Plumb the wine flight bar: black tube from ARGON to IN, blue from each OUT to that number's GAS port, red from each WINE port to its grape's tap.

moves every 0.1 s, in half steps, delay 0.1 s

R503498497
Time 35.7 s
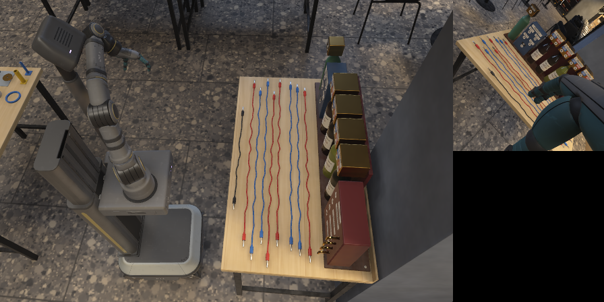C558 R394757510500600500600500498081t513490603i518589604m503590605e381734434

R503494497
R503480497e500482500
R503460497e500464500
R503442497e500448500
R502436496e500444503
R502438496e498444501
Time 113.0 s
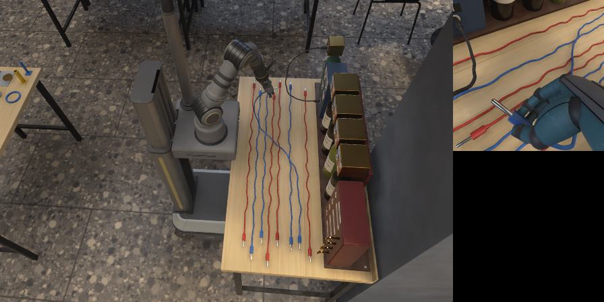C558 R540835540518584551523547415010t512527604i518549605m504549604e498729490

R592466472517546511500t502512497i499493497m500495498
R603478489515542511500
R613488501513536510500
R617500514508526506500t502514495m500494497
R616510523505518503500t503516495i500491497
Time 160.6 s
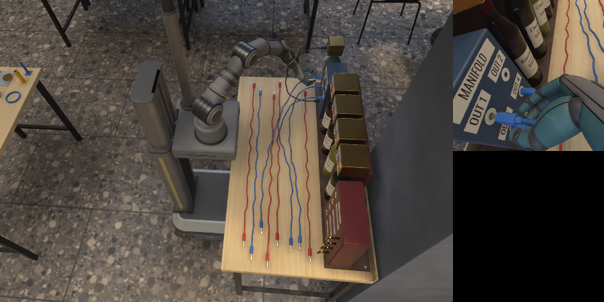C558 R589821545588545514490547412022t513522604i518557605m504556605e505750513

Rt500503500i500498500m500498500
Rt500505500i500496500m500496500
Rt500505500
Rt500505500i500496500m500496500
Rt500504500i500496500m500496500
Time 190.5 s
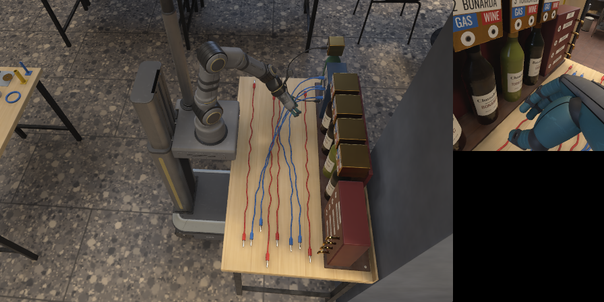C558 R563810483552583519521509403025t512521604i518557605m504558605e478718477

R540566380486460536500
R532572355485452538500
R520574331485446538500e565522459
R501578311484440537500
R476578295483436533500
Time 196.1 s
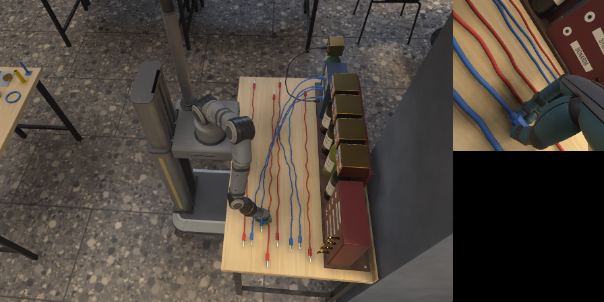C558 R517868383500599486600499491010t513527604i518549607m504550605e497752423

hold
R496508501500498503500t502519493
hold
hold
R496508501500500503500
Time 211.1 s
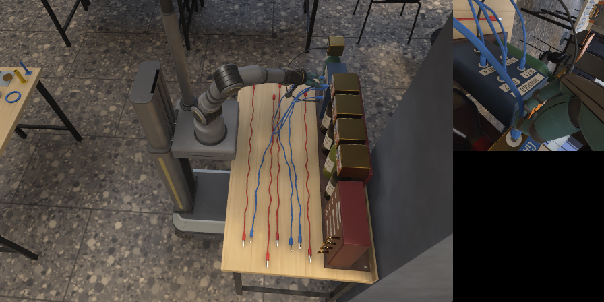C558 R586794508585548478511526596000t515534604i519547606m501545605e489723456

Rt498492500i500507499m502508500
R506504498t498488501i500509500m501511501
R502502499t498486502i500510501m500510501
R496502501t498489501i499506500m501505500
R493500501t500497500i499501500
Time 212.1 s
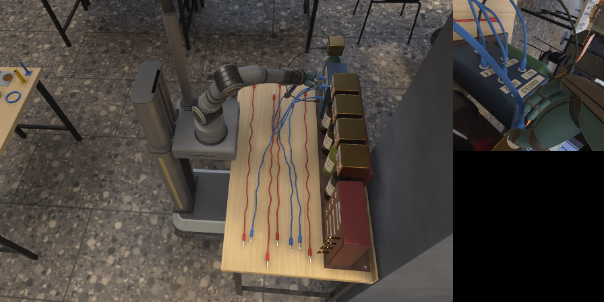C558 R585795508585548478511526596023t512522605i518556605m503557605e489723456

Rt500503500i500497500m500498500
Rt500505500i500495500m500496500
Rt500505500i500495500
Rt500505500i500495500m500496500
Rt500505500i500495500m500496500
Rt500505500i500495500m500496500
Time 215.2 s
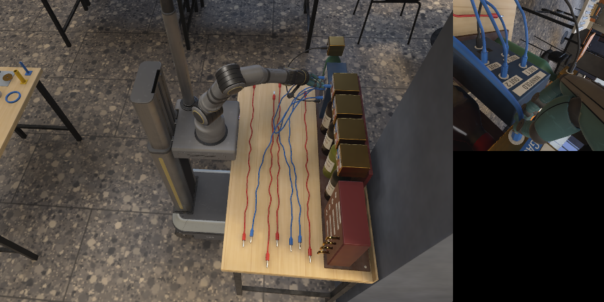C558 R588795508585548477511526596001t513531604i518542606m508548606e491724456

Rt504533483i497478488m496488494
Rt504532483
Rt505535480i497476486m496487493
Rt506538477i497473484m498485492
R499500498t505534480i497476487m500488493
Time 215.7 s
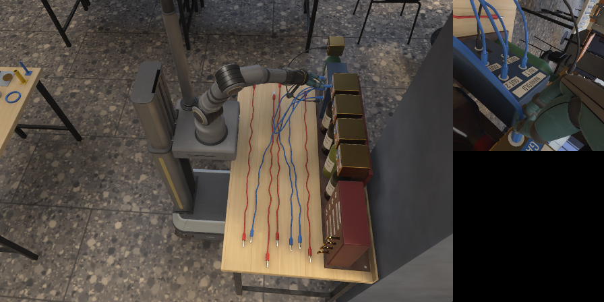C558 R588795508585548478511526596000t513532604i518543606m503544604e490724456

Rt502518492i499491495m501499498
Rt500497499i500508500m500510501
Rt500489500i500516501m500513502
Rt500487500i500516499m500513502
Ri500510500m500507501
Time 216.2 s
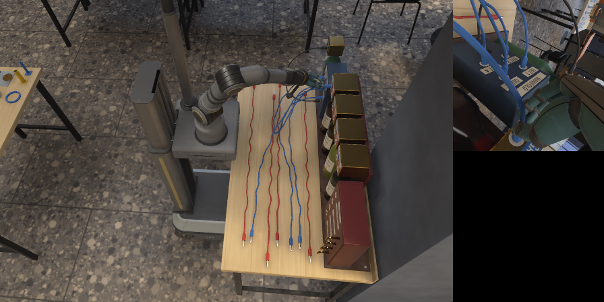C558 R587795508585548478511526596023t512522604i518557605m503557605e490724456

Rt500497500i500502499m500502500
hold
R499496498
R496492498
R492484496
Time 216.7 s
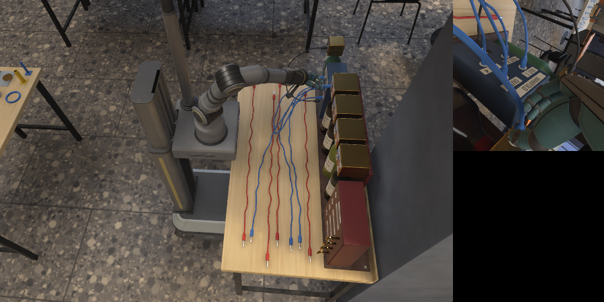C558 R587794508585548478511526596025t513521604i518558605m503558605e490723456

R485474494500502503500
R476464484502502506500
R465458474502504509500
R462458464503504513500
R461466460502504514500
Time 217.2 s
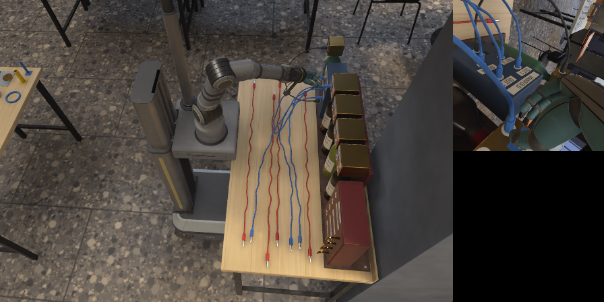C558 R581787504582552477511525596025t513521604i518558605m503558605e479719462

R466478460501504517500
R473488465502504514500
R481494471501504510500
R489496481
R495496488500502503500
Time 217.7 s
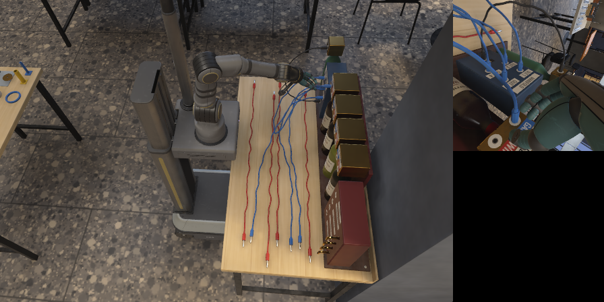C558 R577785499577558475512525596025t513521604i518558605m503558605e471717464

R499498496
hold
hold
hold
R502498493
R508494478503506500500
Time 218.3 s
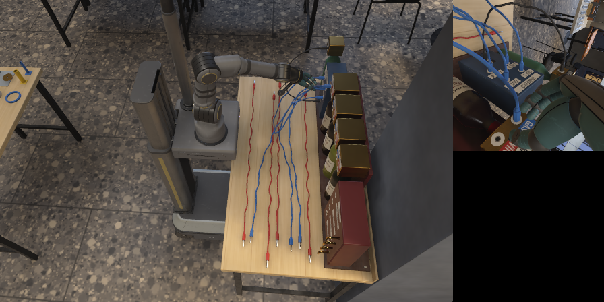C558 R576785498577559475512525596025t513521604i518558605m503558605e470717464

R516488450508514501500
R525482411516524500500
R531478366523536499500
R532478324528546500500
R523488282534556500500
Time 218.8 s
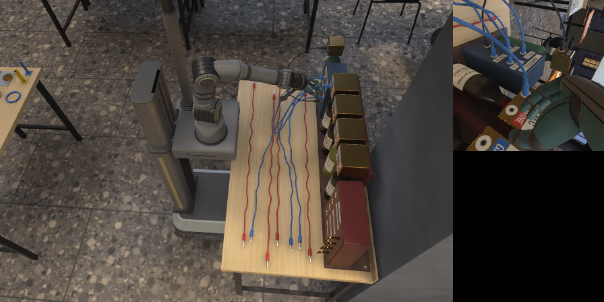C558 R581782480572562469528515595025t513521604i518558605m503558605e469718458

R506502246538564502500e481520427
R482526217545572504500e477526423
R452554201548578507500e474532420
R415586198550582510500e472540417
R379618204550584513500e467546418
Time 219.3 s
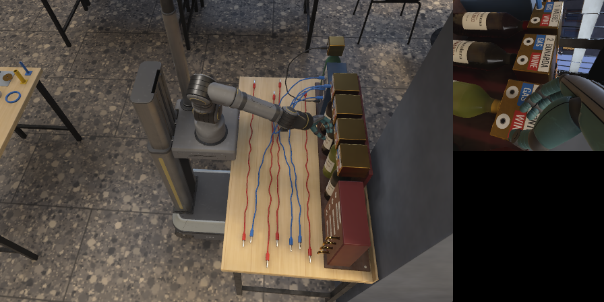C558 R574790419549577459574488566025t513521604i518558605m503558605e465724442

R344648228550584516500e466550422
R316670260548580517500e465554427
R296682301546576521500e466556435
R285684344542570522500e467556442
R287678387539564525500e470552452
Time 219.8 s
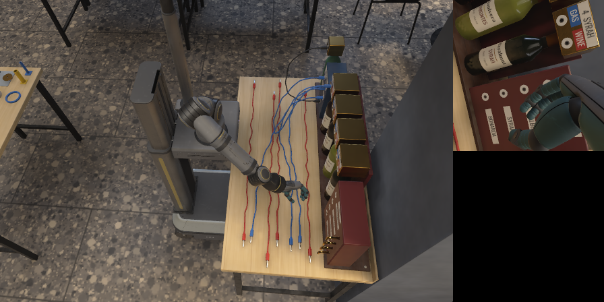C558 R540821377521592468597484520025t513521604i518558605m503558605e458735427

R299660423533556524500e474548459
R321638452529548522500e479542468
R350610474523538518500e483532477
R388580488517528514500e489524483
R428550495
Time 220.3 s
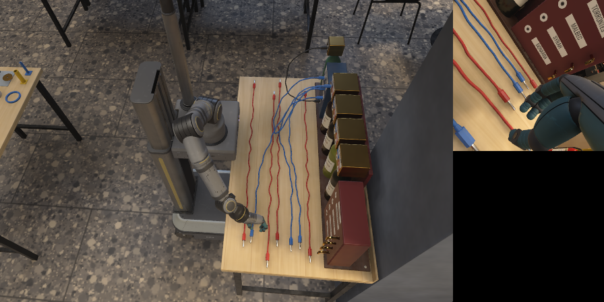C558 R504848367501599484599497486025t513521604i518558605m503558605e453743420

R465524498505508506500
hold
hold
hold
hold
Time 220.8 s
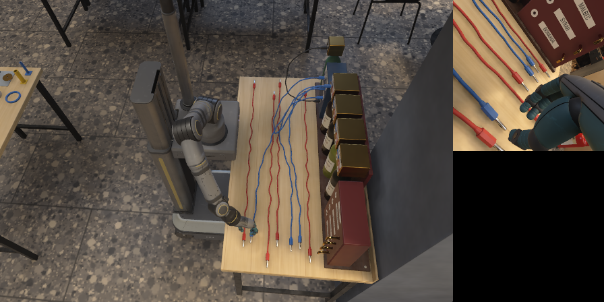C558 R500851367498599486598500483025t513521604i518558605m503558605e452744420

hold
hold
R503500503
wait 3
R503500500
R505506503
R510514505
R515526511
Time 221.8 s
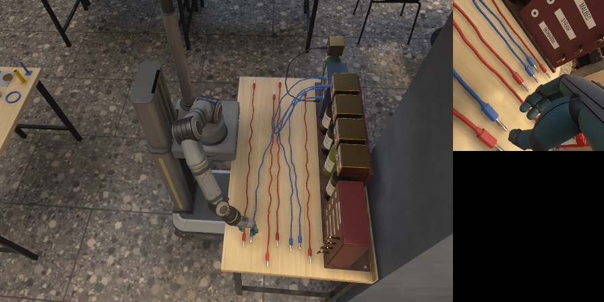C558 R500852367498599486598500483025t513521604i518558605m503558605e452745419

R520538514
R524552519
R525560518
R521560516498500501500
R516556510
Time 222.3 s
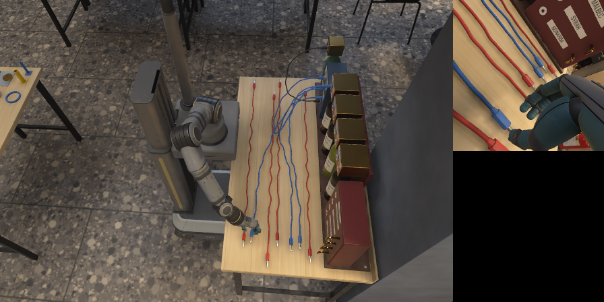C558 R504861370498599487598500483025t513521604i518558605m503558605e450753415

R511546507
R507536502
R504524502
R503514500
hold
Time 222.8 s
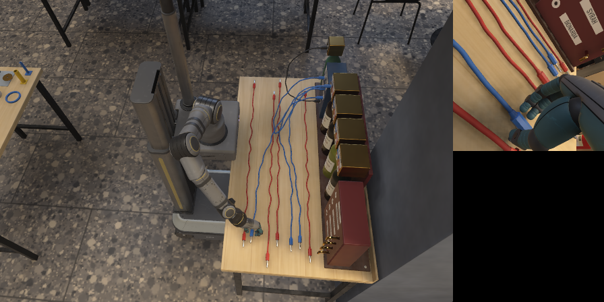C558 R506868371498599486598500482024t513521604i518557605m503558605e448759413

Ri500501501
Rt500505500i500498501m500495500
hold
Ri500496501m500495500
Rt500503500i500496500m500494500
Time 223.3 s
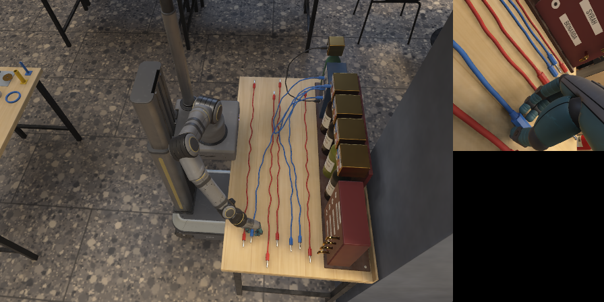C558 R506868371498599486598499482017t513525604i518555605m503553605e448759413

Rt500503500i500494500m500495500
Ri500493500m500494500
Rt500499500m500500499
Ri500491499
Rt500499500i500489499
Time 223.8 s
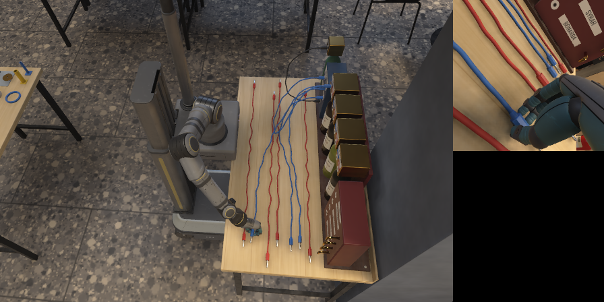C558 R506868371499599486598499483015t513525605i518552607m503551605e448759413

Ri500489498
Rt501508498i500489496m500497499
Rt501517495i499485494m500494498
Rt502523492i499485493m501492498
Ri499484493
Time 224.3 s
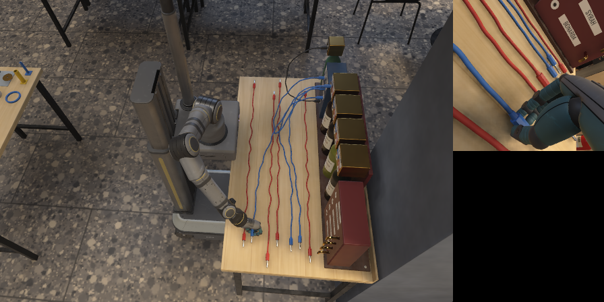C558 R506868371498599486598499482010t513527604i518549607m503549605e448759413

Rt502520493m501493497
hold
hold
hold
R497504503
R497496503
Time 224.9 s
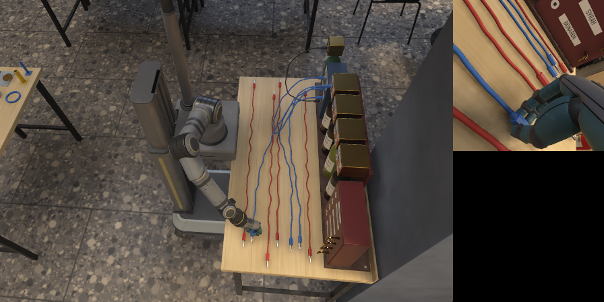C558 R506868371498599486598499482009t513527604i519548606m504549605e448759413

R498478504500496503500
R501458504500490503500
R506436510498480504500t502515495i498489495m499495497
R509422514498470504500
R511414522497462505500t503515495i498489496m500495498
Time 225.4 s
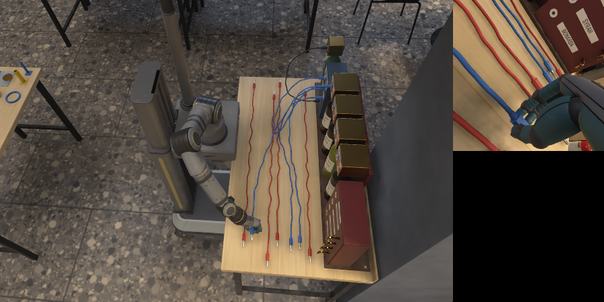C558 R506860372497599485600501491010t513526604i519548606m503549604e452750416

R516412528495456507500t503517494i498488495
R519414539496454508500t502519493i498486494m501494498
R523418546496452508500t502521492i499484493m500493497e546436548
R528424552496452508500i500485494
R531428558495450507500
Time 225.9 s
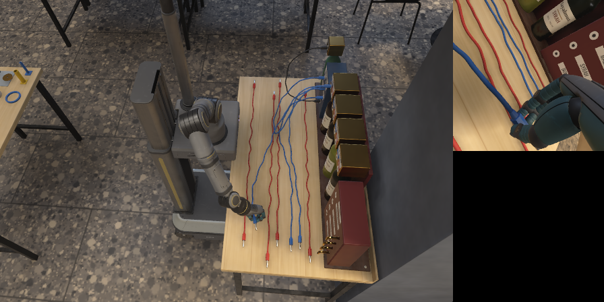C558 R511841381498598480597507525009t514526604i519548606m503548604e460736425

R533432561495450507500
R533434564496450508500
R535438567496452508500
R537440568496452508500
R539444571496452508500
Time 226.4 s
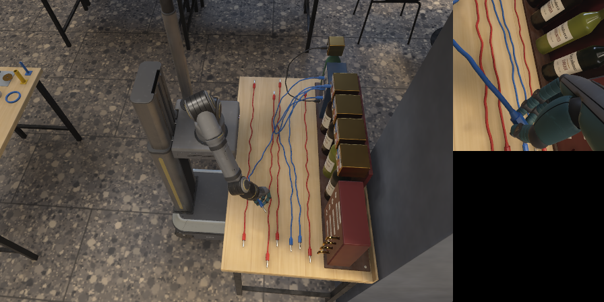C558 R517830392501597477584512553009t514527604i519548606m503548604e466727435

R539446571495452507500t501519493i498486494m501494497
R541450573495450507500t501521492i498485494
R539452574495450507500t501519493i498487495m501494498
R542454575496450508500t501517494i498488495m500495498
R542456575496452508500t501516495i498488496
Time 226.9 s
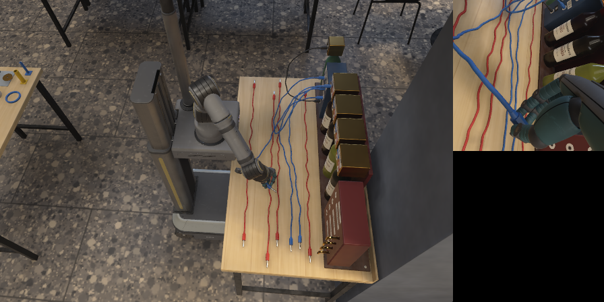C558 R525819408505596474558519579009t514527604i518548606m504548605e470722446

R543456576496452508500t501515495i498489496
R543458576495452507500
R546458582495454507500
R549458587495454507500
R555456593498460507500
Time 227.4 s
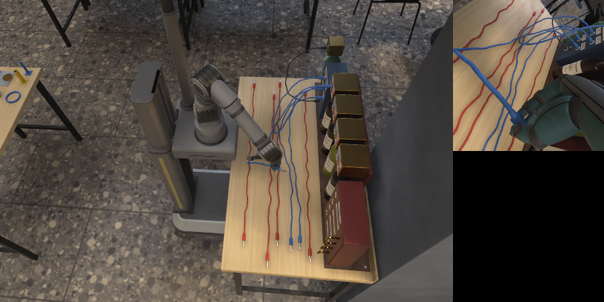C558 R533811423508596472531524592009t514527604i517549606m503548604e473720454

R558456600498464507500
R565454608498472504500
R568454612500478503500
R571456615
R574458616500492500500t500515495i500489496
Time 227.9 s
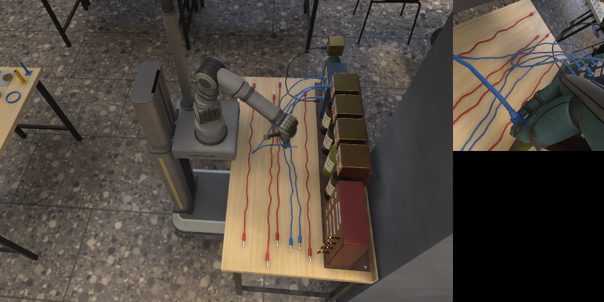C558 R546802444510596472512526596009t514527604i517549606m503548604e475719460

R575462617
R577466613t499515495
R577470607t499516495
R575476599t500518493i499487495m501494497
R573482587t501520492i499486494
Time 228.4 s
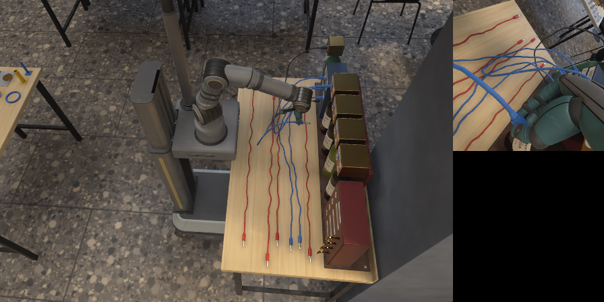C558 R562795469511595472510527596009t513527604i517548606m504548604e482720458

R567488574t501521492m500493497
R562496558
R552500543
R539502527
R526502515
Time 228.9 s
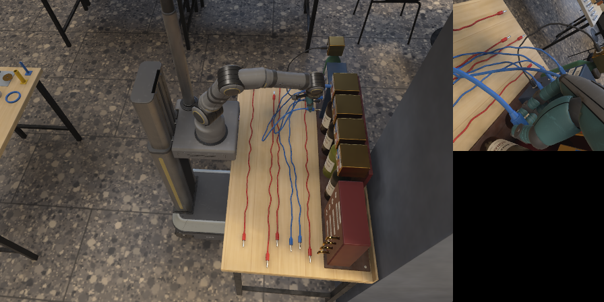C558 R573794479511596473510526596009t513527604i517548606m503548604e492725455

R515502506t501519493i500487495
Rt501515495i500490497m501495498
hold
hold
Rm500494497
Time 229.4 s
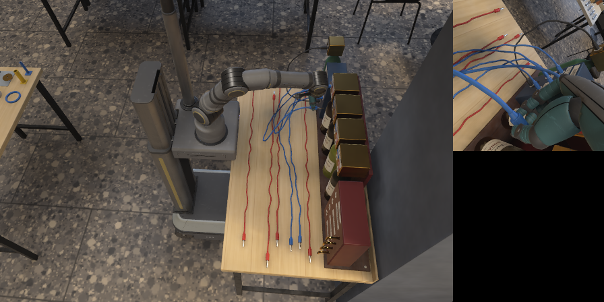C558 R575794480511596473511526596010t513527604i519548607m504549605e494726455

hold
hold
hold
R497498497
hold
hold
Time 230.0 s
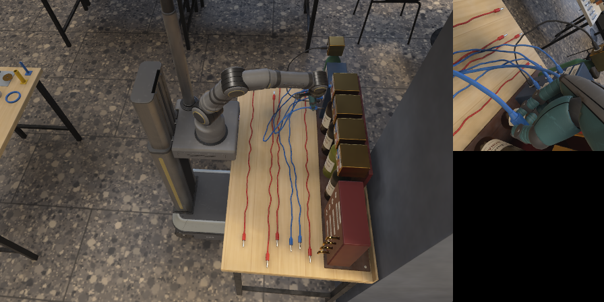C558 R574794479511596473511526596010t513527604i518548607m503549604e494726455

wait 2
R504500499
R510500499500502500500
R520498499
R530498498500502497500
R536498499500502497500
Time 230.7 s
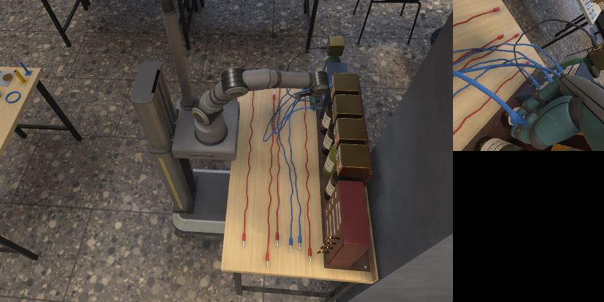C558 R577794479511596473511526596010t513527604i518548607m503549604e496727455

R540498498
R537498497500502497500
R533498496
R529500497
R526500497
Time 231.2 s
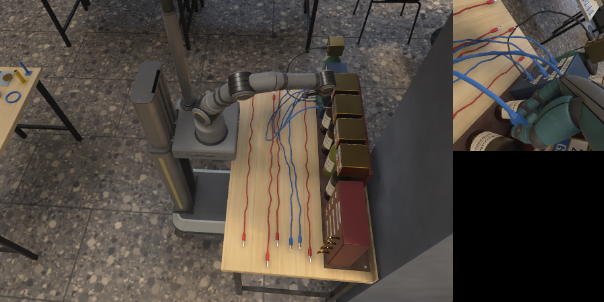C558 R584794479512595473513526596010t513527604i518548607m503549605e501731454

R523500496
R520500496
R517498496500500500500
Rt501517494i498488495m501493497
R512500495t501519493i498487495
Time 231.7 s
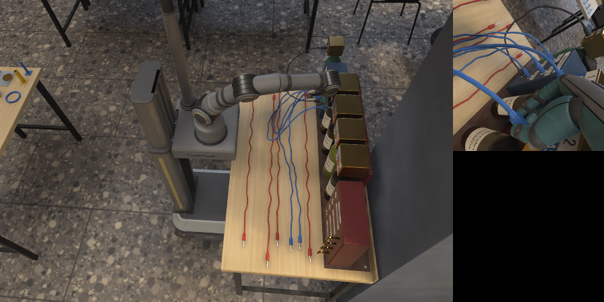C558 R587794479512595473513526596010t514527604i519549607m503549604e505733454

Rt501521492i499486494m500492496
hold
hold
hold
hold
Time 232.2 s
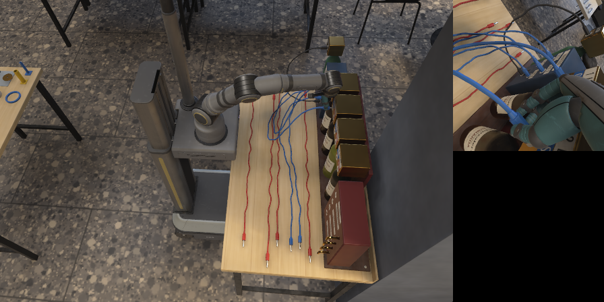C558 R588794478512595473513526596009t514526604i520548606m503548604e505733454

hold
R502498499t500511497i498493498m501496499
R499498498t500499500i500499500m500499500
Ri500501500m500501500
R499500498t500499500i501501500m499502500
R499500498500498497500t500499500i500502500m500502500
R496500498499498493500t500498500i500503500m500503500
R493500498498496486500t500495500i499508499m500506500
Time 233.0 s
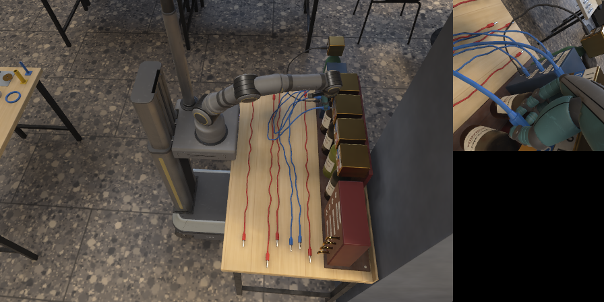C558 R587794478514595473513526596015t514524605i520551607m503551605e504733454

R492500499496494477500t499497500i499507499m500505500e462476493
R487500500497490469500t499500500i499504499
R487500500496488461500
R484500500495488457500t500501500i499500500
R486502499494488455500m500500501
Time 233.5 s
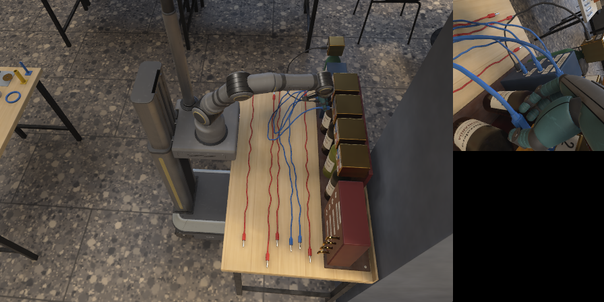C558 R586794479535589472512525596022t513522605i518557605m503556605e494727453

R485504497494486455500
R485506497494486455500
R485506497494486455500
R486506499494488455500
R487506498495488457500
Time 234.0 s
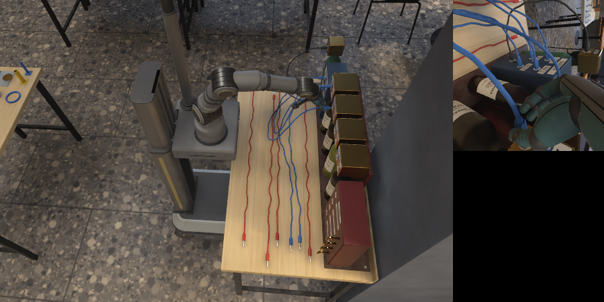C558 R584794479561575473511526596022t513522605i518557606m503556606e483722452

R487506498495488457500
R487504498495488460500
R490502498496490464500
R493500498497492474500
R496498498497494481500
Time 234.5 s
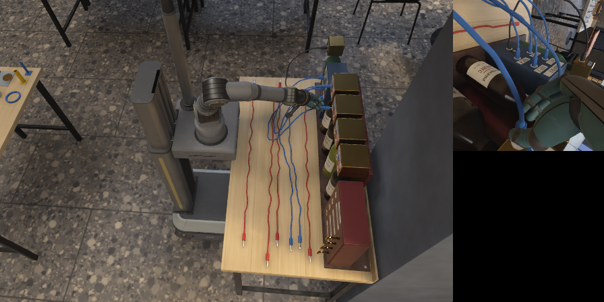C558 R582795478582553476511526596022t513522605i518557606m503556606e477726440

R497498500
hold
R500500500
Rt500503500i500496500m500496500
Rt500506500i500494500m500494500
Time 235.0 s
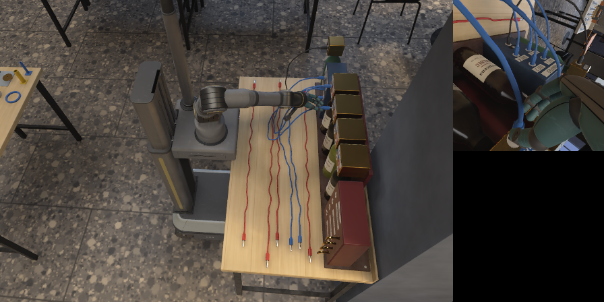C558 R582795478584549477511526596022t513522605i518557606m503556606e476727438

Ri500494500m500494500
Rt500505500i500494500m500494500
Rt500505500i500494500m500494500
Rt500505500i500493500m500494500
Rt500505500i500493500m500499500
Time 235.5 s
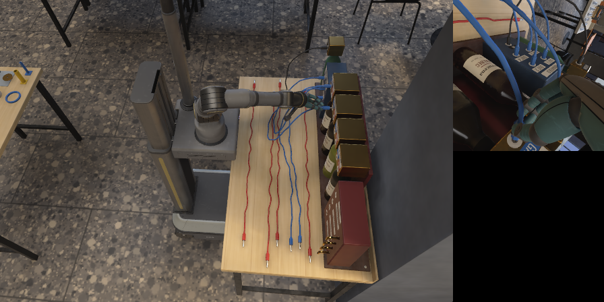C558 R582795478584549477511526596006t513530605i518548606m503548606e476727438

Rt500508498i500493498m501495498
Rt502524490i498483492m501489495
Rt505537479i497475486m501484492
Rt505540475i496473484m501483491
R505502496m501482490
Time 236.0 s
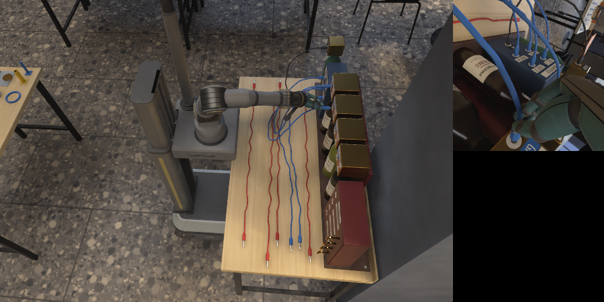C558 R582794479584549478510526596001t513532605i519544606m504547607e476727438

R510502497t505538476
R517502496
R526502494
R532502491
R539502491
